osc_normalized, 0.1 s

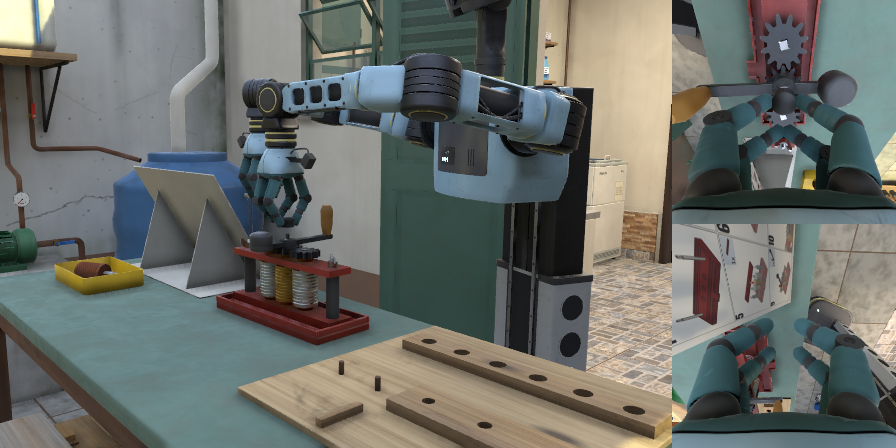R 494 -234 220, 0 1 -100, -92 -39 0, 20, tips 19 -18 131, 19 18 131, -19 18 131, -19 -18 131. L 520 19 194, 0 0 -100, 92 39 0, 20, tips 19 18 130, 19 -18 130, -19 -6 126, -19 6 127. Base. Camera 829 1156 363, -34 -93 -15, -94 35 0

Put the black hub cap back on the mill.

[0.000, 0.000, 0.000, 0.000, 0.000, 0.000, 0.63, 0.000, 0.000, 0.000, 0.000, 0.000, 0.000, 0.000, 0.000, 0.000, 0.000, 0.000, 0.000, -0.003, 0.005, -0.027, 0.000, 0.000, 0.000, 0.91, 0.000, 0.000, 0.000, 0.000, 0.000, 0.000, 0.000, 0.000, 0.000, 0.000, 0.000, 0.000, 0.000, 0.000, 0.000]
